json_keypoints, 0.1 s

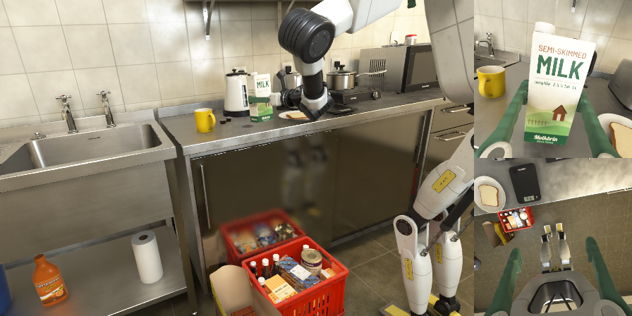R 357 -43 1355, -1 0 -100, 0 -100 0, 124. L 508 537 1030, 98 17 -8, 17 -98 0, 87. Camera -542 1084 1207, 87 -35 -35, -39 -92 -7
{"right": {"points": [358.0, -42.7, 1474.5, 356.6, 29.3, 1354.5, 356.5, -114.7, 1354.5]}, "left": {"points": [390.6, 515.8, 1039.6, 517.7, 483.8, 1030.5, 499.2, 589.3, 1030.5]}}

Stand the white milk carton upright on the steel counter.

{"right": {"points": [357.4, -43.6, 1474.7, 356.0, 28.4, 1354.8, 355.9, -115.6, 1354.7]}, "left": {"points": [420.1, 512.6, 1022.7, 546.8, 485.2, 1023.7, 529.8, 581.5, 1023.3]}}
